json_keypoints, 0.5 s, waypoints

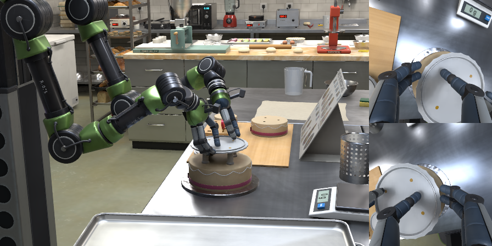R 578 -75 148, 39 8 -92, -26 -94 -20, 36, tips 0 -27 145, 12 27 146, -12 26 147. L 622 68 148, 37 -16 -92, 7 -98 20, 37, tips 0 28 146, 12 -26 147, -12 -25 146. Base. Camera 849 -1681 656, -21 94 -26, 98 21 -2
{"right": {"points": [531.2, -84.7, 258.3, 585.0, -48.0, 153.6, 570.2, -101.1, 142.5], "thumb": [0.0, -27.2, 145.4], "index": [11.5, 26.6, 146.4], "middle": [-11.5, 25.7, 146.5]}, "left": {"points": [577.3, 86.3, 258.0, 623.7, 39.9, 153.6, 619.6, 95.2, 142.6], "thumb": [0.0, 27.8, 145.5], "index": [11.5, -26.1, 147.1], "middle": [-11.5, -25.4, 146.4]}, "base": [0.0, 0.0, 0.000]}

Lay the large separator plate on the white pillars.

{"right": {"points": [530.1, -87.3, 258.2, 584.4, -49.5, 154.2, 569.0, -102.4, 142.2], "thumb": [0.0, -31.2, 145.3], "index": [11.5, 30.6, 146.4], "middle": [-11.5, 14.3, 142.4]}, "left": {"points": [578.8, 90.2, 258.0, 625.3, 42.9, 153.9, 620.9, 99.2, 142.3], "thumb": [0.0, 31.3, 145.5], "index": [11.5, -30.1, 146.1], "middle": [-11.5, -16.2, 143.1]}, "base": [0.0, 0.1, 0.000]}
